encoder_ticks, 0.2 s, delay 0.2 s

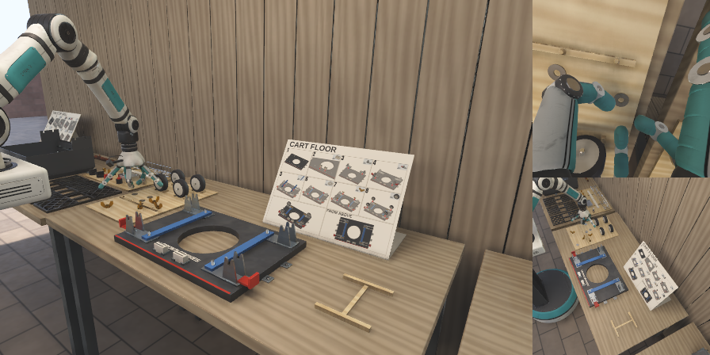R joints -22 44 98 0 38 -24, 573 208 43, 0 0 -100, 70 72 0, 33, tips 0 -25 132, 113 -37 129, 15 20 133, -14 20 133, -113 -37 129. Torso joints 693. Base. Camera -150 -1007 464, 77 57 -28, 60 -80 1
1797,2545,3165,2047,2481,1780,33,0,-25,132,113,-37,129,15,20,133,-14,20,133,-113,-37,129,693,0,0,2048

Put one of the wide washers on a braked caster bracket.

1797,2586,3149,2047,2456,1780,34,0,-25,132,112,-37,129,15,20,133,-14,20,133,-113,-37,129,693,0,0,2048
